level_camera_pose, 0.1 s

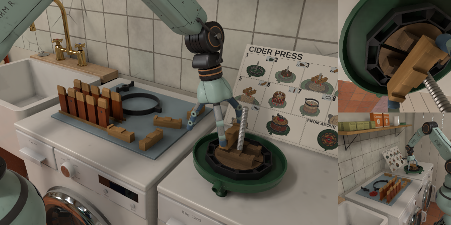R 147 405 672, 23 96 -16, 80 -28 -54, 133, tips 0 -99 138, 55 30 149, -54 30 149. Base. Camera 523, 1 46 89, 100 -1 0
R537601418523596484580472446133t500500500i500500500m500500500 B500500500

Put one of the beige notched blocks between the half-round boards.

R537602418524596483579471446118i492498501m508499501
